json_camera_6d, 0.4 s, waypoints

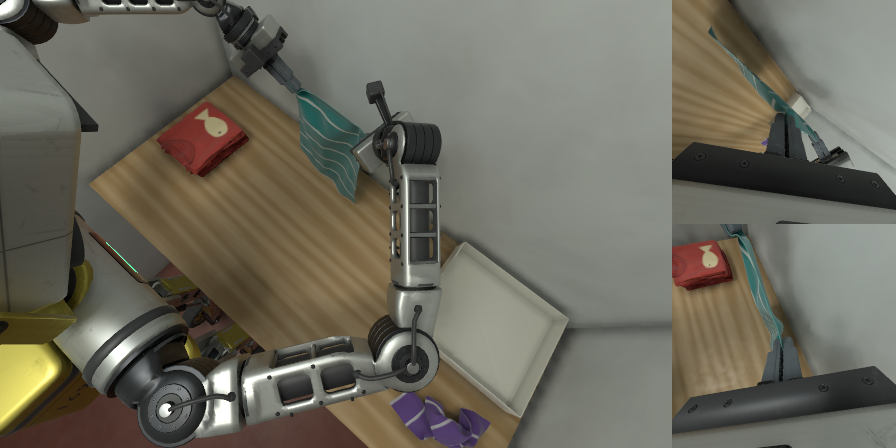R 64 -172 618, -22 -30 93, 78 -62 -1, 2. L -92 -300 651, 63 47 62, 76 -22 -61, 2. Base. Camera 1653, 8 -34 -94
{"right": {"position": [0.064, -0.172, 0.618], "rotation": [-0.582, -0.726, -0.367, 0.783, -0.621, -0.013], "gripper": 0.002}, "left": {"position": [-0.092, -0.300, 0.651], "rotation": [0.153, -0.854, 0.497, 0.764, -0.217, -0.607], "gripper": 0.002}, "base": [0.000, 0.000, 0.000]}

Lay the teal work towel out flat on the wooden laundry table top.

{"right": {"position": [-0.010, -0.063, 0.691], "rotation": [-0.661, -0.725, -0.194, 0.737, -0.676, 0.018], "gripper": 0.003}, "left": {"position": [-0.164, -0.192, 0.723], "rotation": [0.326, -0.838, 0.437, 0.785, -0.018, -0.619], "gripper": 0.003}, "base": [0.000, 0.000, 0.000]}
